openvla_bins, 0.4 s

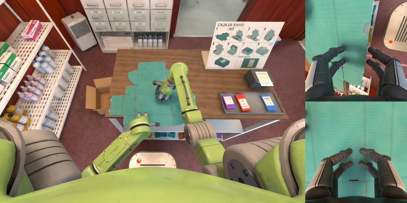R 44 -37 827, -33 44 84, -3 -89 45, 16, tips 18 -16 147, 18 16 146, -18 14 145, -18 -17 145. L -57 128 765, -2 7 100, 3 100 -7, 56, tips 18 36 147, 18 -36 147, -18 -36 147, -18 36 147. Base. Head 0 63. Camera 742, 0 -46 -89

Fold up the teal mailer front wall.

128 128 128 128 128 128 32 128 128 128 128 128 128 128 130 130 128 129 129 128 113 136 128 128 128 113 128 128 128 128 128 128 128 128 128 128 128 128 128 128 128 128 128
